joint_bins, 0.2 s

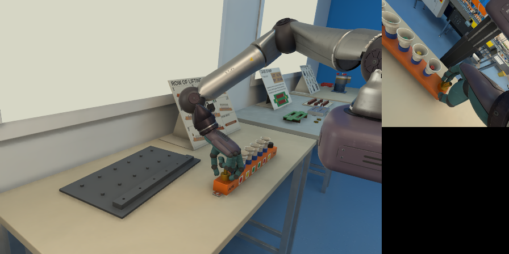R joints 38 82 58 97 119 -86 34, 398 -13 55, 1 1 -100, -98 -21 -1, 31, tips 15 24 124, 23 70 125, 6 70 125, -10 40 65, -21 39 59. Torso joints 849. Base. Camera 96 671 418, 51 -81 -29, -84 -55 6

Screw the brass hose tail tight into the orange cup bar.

116 122 123 143 99 124 91 73 128 131 128 128 126 128 128 125 128 128 128 128 128 128 128 128 128 128 128
